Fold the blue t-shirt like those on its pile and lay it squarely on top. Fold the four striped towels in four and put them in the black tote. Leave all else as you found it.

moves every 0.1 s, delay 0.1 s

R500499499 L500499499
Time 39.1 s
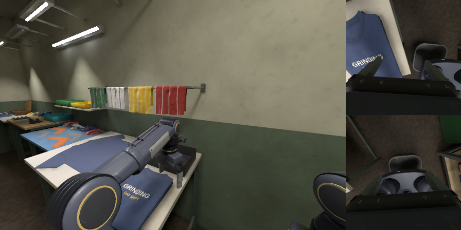C512 R562595285500600500565500424110e567547208 L496595365500600500565500424110e461550297 E549512

E510506
E536521
E569540
E596556
E605562
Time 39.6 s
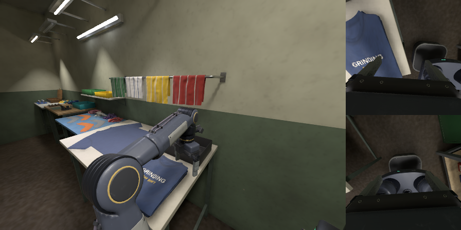C520 R574592269500600500545500411110e560544193 L528592362500600500545500411110e478547304 E563520

E596556
R499500499 E566539
hold
hold
hold
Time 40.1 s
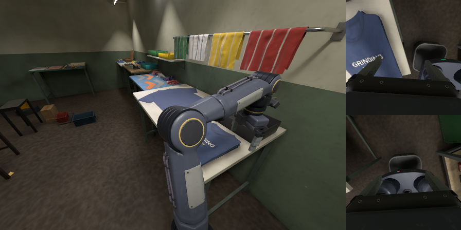C531 R583587242500600500512500401110e544540175 L572588345500600500512500401110e505543308 E583531

hold
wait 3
E502512
E504538
E508569
E510588
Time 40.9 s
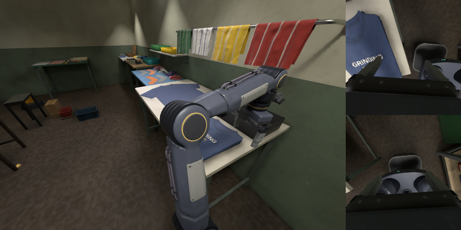C537 R583586241500600500511500401110e544538175 L573586345500600500511500401110e506541308 E584536

E509586
E507562
hold
hold
hold
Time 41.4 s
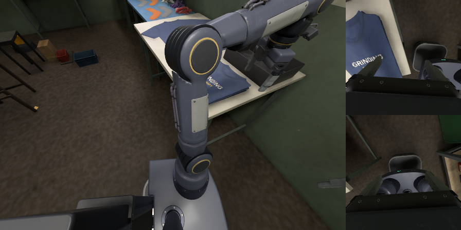C557 R583579242500600500507500400110e541532177 L578579346500600500507500400110e509534312 E586557

hold
hold
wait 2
R499498499 L499498499
R499494499e500494500 L499494499e499494500
R499488499e500488500 L499488499e499488500
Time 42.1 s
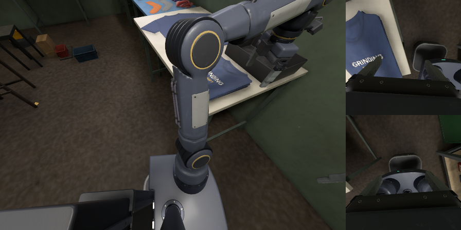C557 R583579242500600500507500400110e541531177 L578579346500600500507500400110e509534312 E586557

R499483499e500483500 L499483499e500483500
R499480499e500481500 L499479499e500481500
R499476499e500480500 L499475499e501480500
R499474499e500479501 L499473499e501479500
R499477499e500479500 L499476500e500479500
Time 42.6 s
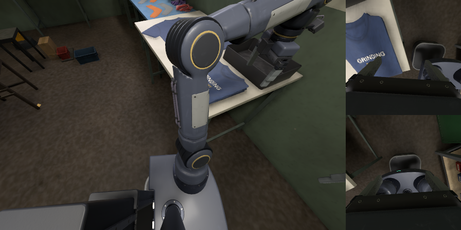C557 R583577242500600500507500400110e541531177 L578577346500600500507500400110e509534312 E586557

R499480499e500479500 L499480499e500479500
R500478499e500480500 L500479499e500480500
R500478499e500480500 L500478499e500480500
R499481499e500480500 L499481499e500480500
R499480499e500479500 L499479499e499479500
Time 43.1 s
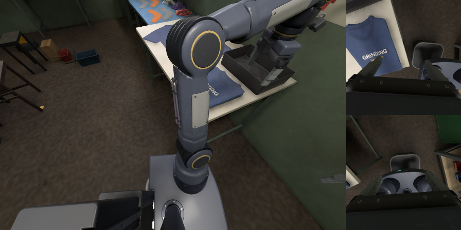C557 R583577242500600500507500400110e541531177 L578577346500600500507500400110e509534312 E586557

R499478499e500479500 L499477499e500479500
R499479499e500479500 L499479499e500479500
R499479499e500479500 L499479499e500479500
R499478500e500479500 L499478499e500479500
R499479499e500480500 L499478499e500480500
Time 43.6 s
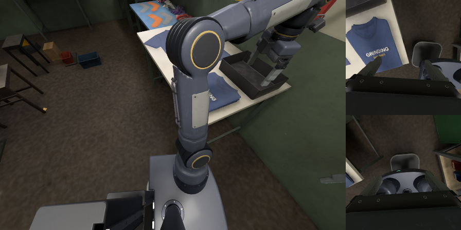C557 R583577242500600500507500400110e541531177 L578577346500600500507500400110e509534312 E586557

R499479499e500480500 L499479499e500479500
R499480499e500480500 L499480499e500479500
R499480499e500479500 L499479499e500479500
R499479499e500480500 L499478499e500480500
R499478499e500479500 L499478499e500479500
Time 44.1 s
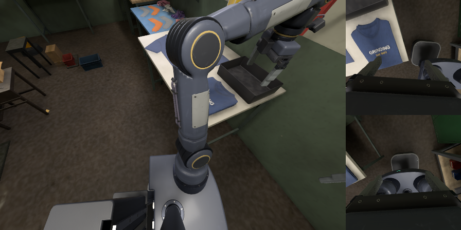C557 R583577242500600500507500400110e541531177 L578577346500600500507500400110e509534312 E586557

R499480499e500479500 L499480499e500479500
R499482499e500479499 L499482499e499479500
R499486499e500480499 L499486499e498480499
R499491499e499487499 L499490499e499487499
hold
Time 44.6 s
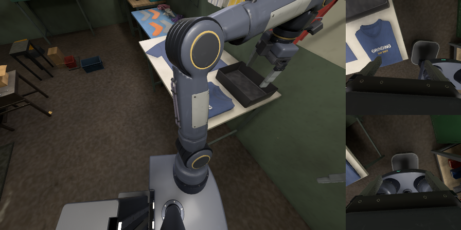C557 R583579242500600500507500400110e541531177 L578579346500600500507500400110e509534312 E586557

hold
hold
hold
hold
B498503505
B493511518
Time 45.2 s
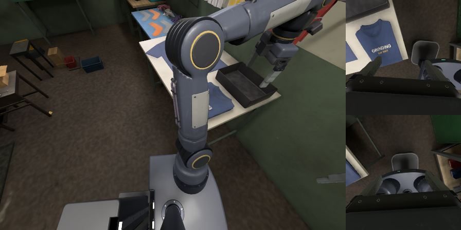C557 R583579242500600500507500400110e541531177 L578579346500600500507500400110e508534312 E586557

B486522534
B480532549
B475539560
B473542565
B472542566
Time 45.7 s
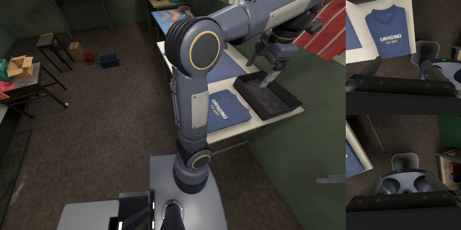C557 R583579242500600500507500400110e540531180 L577579346499600500507500400110e504534314 E586557

B475538561
B479533552
B485525539
B491515522
hold
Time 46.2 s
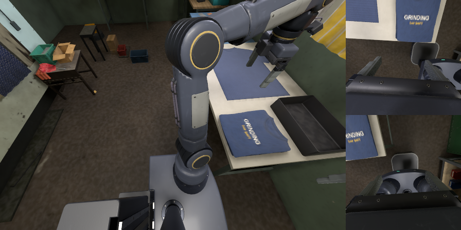C558 R583579241500600500507500400110e541531176 L578579345500600500507500400110e509534311 E586557

B500505500
B501510500
B500517500
B500523500
B500529500
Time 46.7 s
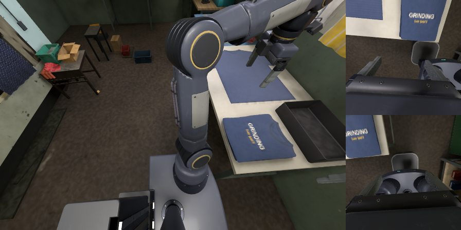C557 R583579242500600500507500400110e541531178 L578579346500600500507500400110e508534313 E586557

B500535500
B500540500
B500544500
B500549500
B500554500
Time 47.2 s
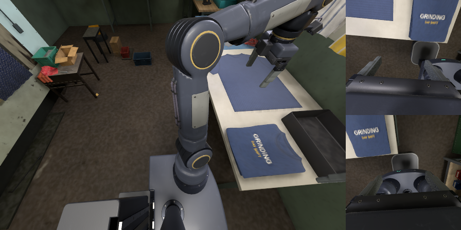C557 R583579242500600500507500400110e541531180 L578579346500600500507500400110e508534315 E586557

B500558500
B500561500
B500565500
B500567501
B500570501
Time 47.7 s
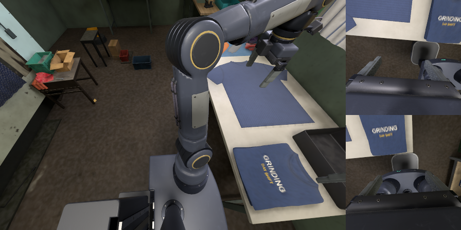C557 R583579242500600500507500400110e541531181 L578579346500600500507500400110e508534315 E586557

B500573500
B500572500
B500575500
B500572501
B500572501
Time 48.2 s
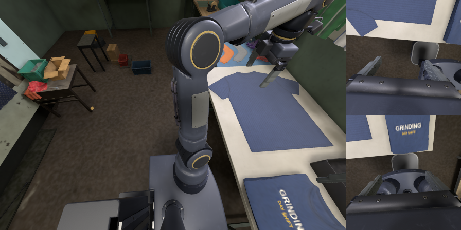C557 R583579242500600500507500400110e541531180 L578579346500600500507500400110e508534315 E586557

B500572500
B500570500
B500569500
B500568500
B500564501
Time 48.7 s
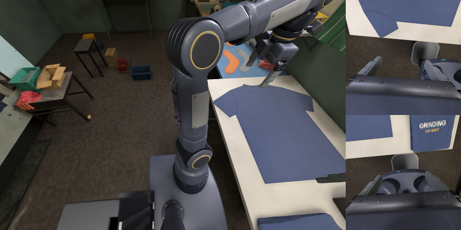C557 R583579242500600500507500400110e541531180 L578579346500600500507500400110e508534315 E586557

B500561501
B500556500
B500553500
B500548500
B500543500
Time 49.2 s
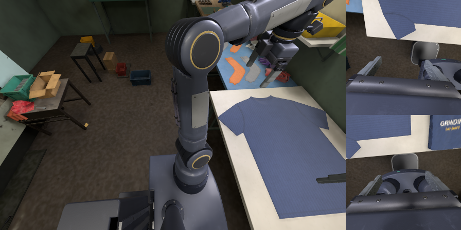C557 R583579241500600500507500400110e541531179 L578579345500600500507500400110e509534314 E586557

B500538500
B500533500
B500527500
B500522500
B500515500
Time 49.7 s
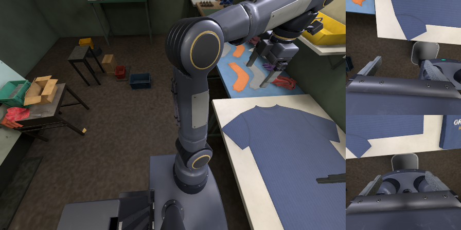C557 R583579241500600500507500400110e541531177 L578579345500600500507500400110e509534312 E586557

B500509500
hold
L499499498
hold
hold
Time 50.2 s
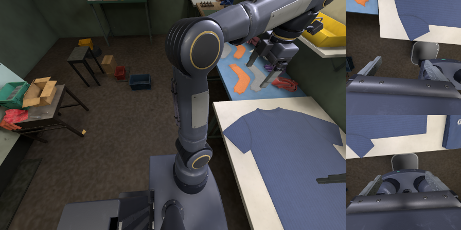C557 R583579242500600500507500400110e541531177 L578579345500600500507500400110e509534312 E586557

hold
hold
hold
E497500
E484498
E459496
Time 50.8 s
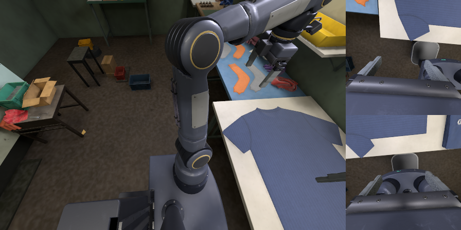C557 R583579243500600500509500400110e542531178 L576579347500600500509500400110e507534312 E585557

E429493
E398490
E372487
E354485
E344484
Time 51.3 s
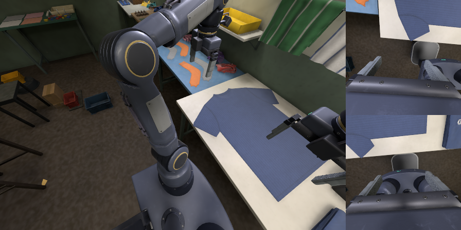C554 R566580285500600500559500420110e565532207 L505580370500600500559500420110e465535304 E554554

E343484
E350485
E365487
E390489
E422492
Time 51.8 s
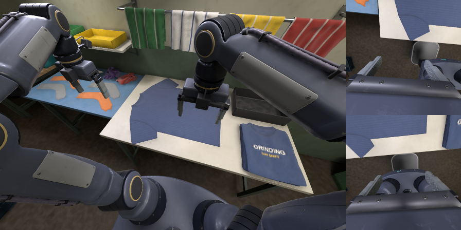C550 R510581316500600500599500484110e564534260 L408581334500600500599500484110e426536259 E509550

E455496
hold
hold
hold
hold
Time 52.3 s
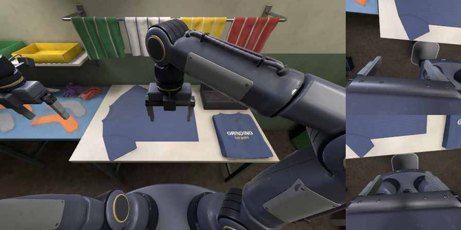C549 R497581316500600500600500500110e559534270 L393582318500600500600500500110e422537247 E500549

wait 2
R504508502500500500497 L503507500500504500497
R508517506 L505517501500509500492
R512525510500500500491 L507525502500513500500
R514531512500500500486 L508530503500516500487
R515534513 L508533503501518500500
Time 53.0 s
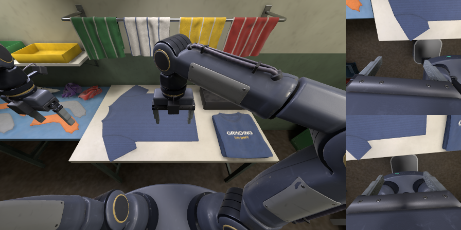C549 R501592321501600499600499500096e561534270 L395592319500600499598500482097e422537246 E500549

R515534513501500500494 L508533503501518500495
R515533514 L509533503500518500500
R515533513500500501494 L509533504500518500494
R515533513 L508533504501518500500
R515533513500500500495 L508533503501517500495
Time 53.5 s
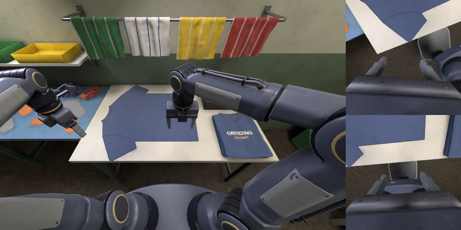C549 R509611328500600499600500500084e562535273 L400611322500600500586499449086e422537248 E500549

R514533513 L508533502500517501500
R515534513501500500494 L508533503500518501495
R515534513 L509533503500518500500
R514533513500500500495 L509532503501517500495
R514533513 L508533503501518500500
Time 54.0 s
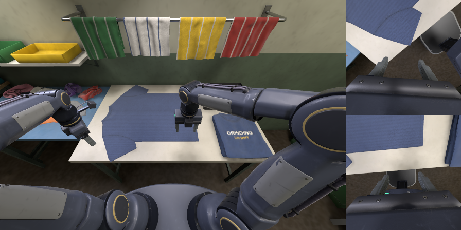C549 R517630336500600499600500500068e560537281 L404630324500600500565500424071e420537255 E500549

R515533513501500500494 L508533503500518500495
R515533513 L508533503500517500500
R515534513501500500494 L509534503501517500494
R515534513500500500500 L509534504501518500500
R514533514500500500495 L508532504500518500495
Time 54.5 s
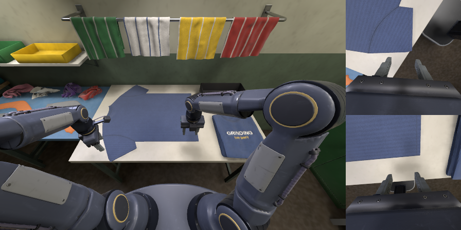C549 R524648344500600500600500500056e557541292 L408649326500600500536500407060e417539267 E500549

R515534514 L508533503500518500500
R514533513501500500496 L508532503500517500497
R513529511 L508528503501515500500
R511524509 L507524502501513500500
R508517507 L505517501501510500500
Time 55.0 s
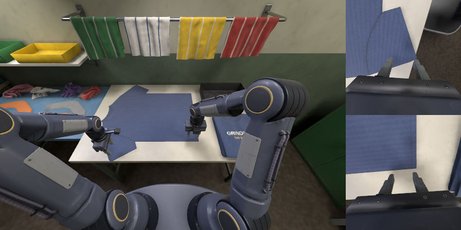C549 R531665350500600500600500500047e555548304 L412665328500600500506500400052e413545280 E500549

R506512505 L503512500500507500500
R503506502 L502506500
R501502499500500500497 L501502500500501500497
L500499499501500501497
R501499499500500500497
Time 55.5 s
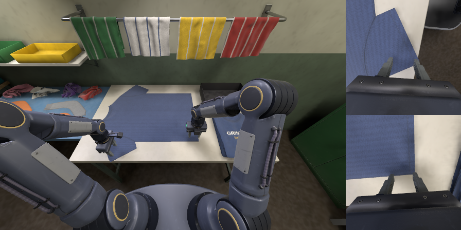C549 R533669352500600500600500500047e555551306 L413669328500600500500500400052e412546283 E500549

R501499499500500501497 L500499499500500500500
hold
R500499499500500500500
hold
hold
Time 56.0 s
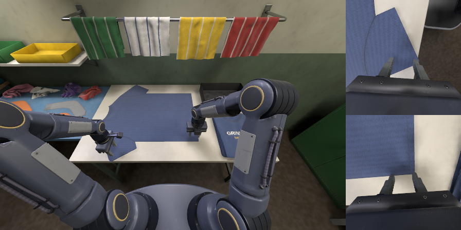C549 R533669352500600500600500500044e556550306 L413669328500600500500500400049e412546283 E500549

hold
hold
hold
L501498499
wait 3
R501502499 L500503499
R500506499 L499507499
R500510499 L499510499
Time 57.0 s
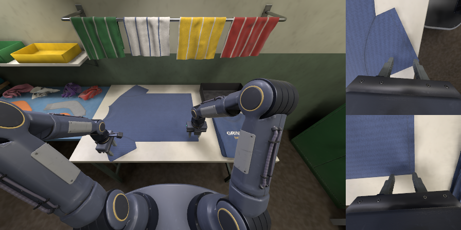C549 R533670352500600500600500500044e555551307 L413670328500600500500500400049e412547284 E500549

R500512499 L499511500
R500511499 L499511499
R500509499 L498510499
R500506499 L499507499
R500505499 L500504500
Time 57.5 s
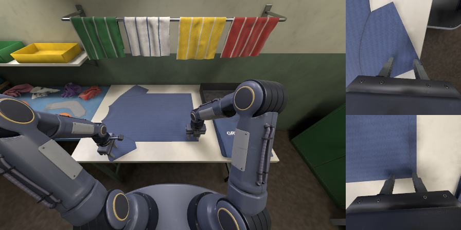C549 R533675352500600500600500500044e554554310 L412676328500600500500500400049e411550288 E500549

L500502499
R501500499
hold
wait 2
R501501499 L501500500
R501502499 L501501500
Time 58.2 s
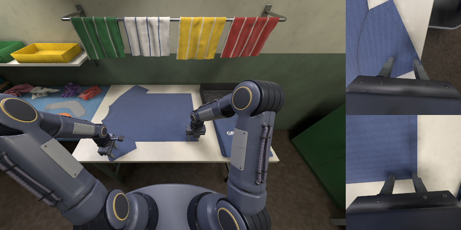C549 R533676352500600500600500500044e553554311 L412677328500600500500500400049e411550289 E500549

R500502499 L500502499
R500502500 L500502499
R500502500
R501502499 L501501499
R501502499 L501502499
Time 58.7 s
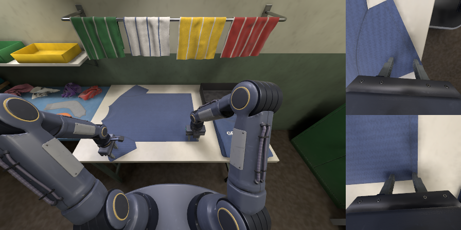C549 R532678352500600500600500500044e553555312 L412678328500600500500500400049e410551290 E500549

R501502499 L501502499
R501502499 L500502499
hold
hold
R500502499500501500496 L501502499500500500496
hold
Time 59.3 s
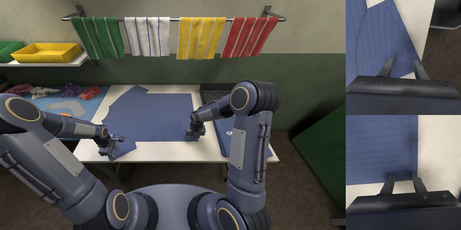C549 R532678352500600500600500500044e553555312 L412678329500600500500500400049e410551291 E500549

hold
L501501499
hold
hold
R501502498500500500496 L500502499500500500495
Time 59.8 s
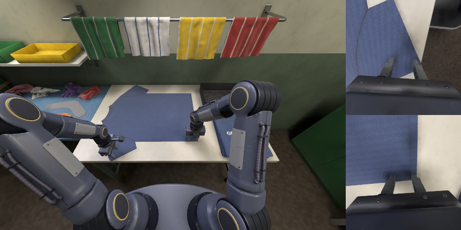C549 R532678352500600500600500499040e553555312 L412678329500600500500500400045e410551291 E500549

hold
L500501499
hold
hold
hold
L501502499
hold
hold
L500501499
hold
L500502499
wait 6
L500501499
hold
hold
L501502499
hold
hold
hold
L500501499
hold
L500502499
hold
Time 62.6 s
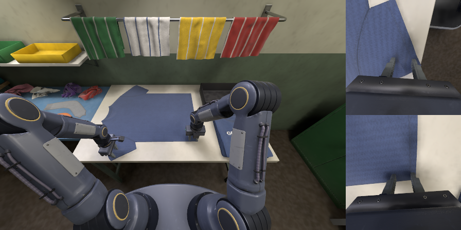C549 R532678352500600501600500499036e552555312 L412678329500600500500500400040e410551291 E500549

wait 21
R500503499500500500495 L500501499500500500494
hold
R501502498 L500502499
hold
hold
hold
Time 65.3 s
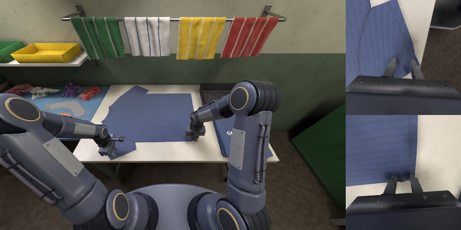C549 R533678352500600501600500500031e552555312 L412678329500600500500500400034e410551291 E500549

R500502499499500500495 L501502498500500501495
hold
R500502499500500501495 L500502499500500500495
L500502499
R501502498500500500496 L500502499500500500495
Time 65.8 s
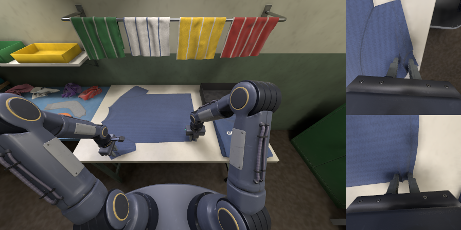C549 R532678352500600501600500500022e553555312 L412678329500600500500500400025e410551291 E500549

hold
R501502498499500500495 L500501498500500500494
hold
R500502499500500500496 L500502499500500500495
hold
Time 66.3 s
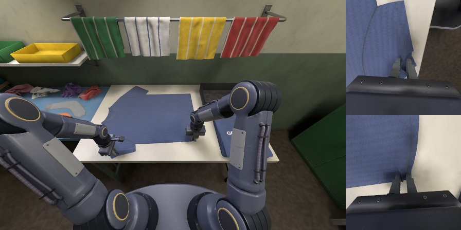C549 R532678352500600501600500500010e553555312 L412678329500600500500500400010e410551291 E500549

R500502498500500500497
hold
L500502499500500500497
hold
hold
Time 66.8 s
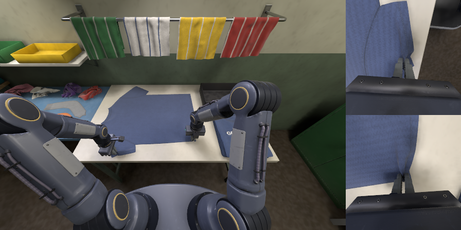C549 R532678352500600501600500500006e553555312 L412678329500600500500500400004e410551291 E500549

hold
hold
R501503499
R501502499 L500501498
hold
L500502499
hold
hold
hold
hold
hold
hold
R501503498
hold
R501502498
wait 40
R501499497499500500500 L500498497
R501495496 L500494495
R501493492499500500500 L501491491500500501495
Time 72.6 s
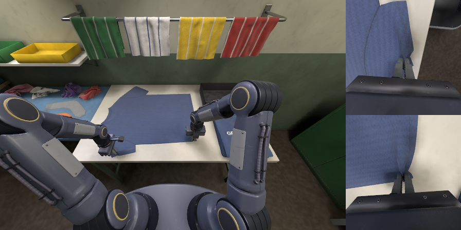C549 R533677351500600500600500500006e553554311 L412677328500600500500500400004e410550289 E500549

R501492487 L501491487
R501494484 L500493485
R500496483500500500495 L500495484
R500497483 L500497484
R500498482 L500498483
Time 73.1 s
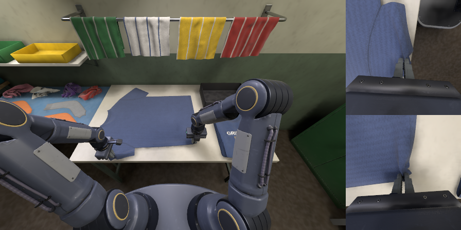C549 R533675344500600500600500500004e554550306 L412674321500600500500500400003e412547283 E500549

R501499482 L500498483
R501499482 L500498484
R501499482 L501498484499500500500
R500499482 L501498484
R501499482 L500499484
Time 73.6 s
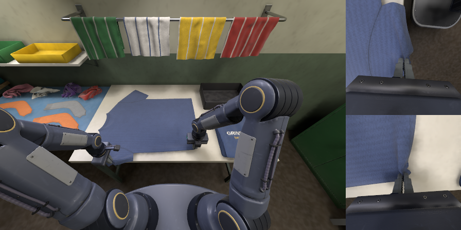C549 R533674334500600500600500499003e553547302 L412673312500600500500500400003e412544278 E500549

R501499482 L500499485
R501499482 L500499485
R500499482 L500499484
R500500483 L501499485
R500500483 L501499485
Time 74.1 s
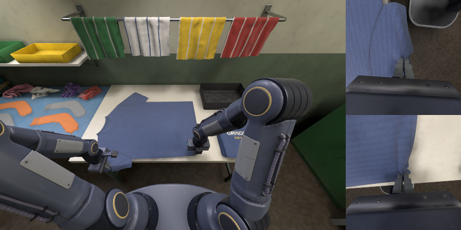C549 R533674325500600500600500499003e552545298 L412673304500600500500500400003e413543273 E500549

R501499482 L500499484
R501499482 L500499484
R500500482 L500499485
R500500482 L501500485
R501499484 L501500486
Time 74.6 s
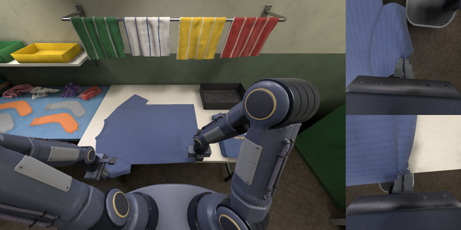C549 R532674316500600500600500500003e550542295 L412673297500600500500500400003e414541269 E500549

R501499487 L500499488
R501500490 L500499491
R501500492 L501500494
hold
L500499498
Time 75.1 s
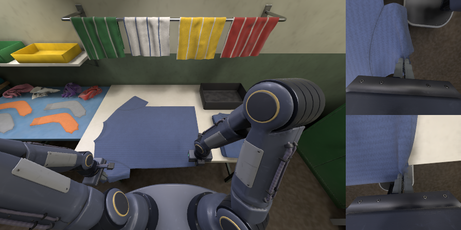C549 R533674311500600500600500500003e550541293 L412673293500600500500500400003e414541267 E500549

hold
hold
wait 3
R500497499499500500500 L500494501
R500494500 L500488503
R501491501499499500500 L501482506499500500500
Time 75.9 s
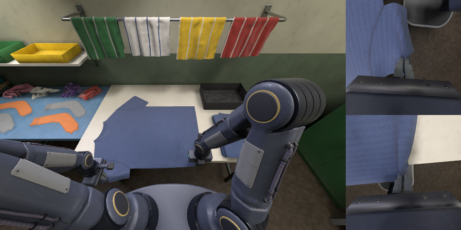C549 R533673311500600498600500500003e551541292 L412671293500600499500499400003e415540264 E500549

R501489502498499501500 L502479508498500500500
R500489504498500501500 L502478510498500500500
R500489505498500500500 L501479511
R500490505 L501479512498500500500
R500490505498500500500 L502480513
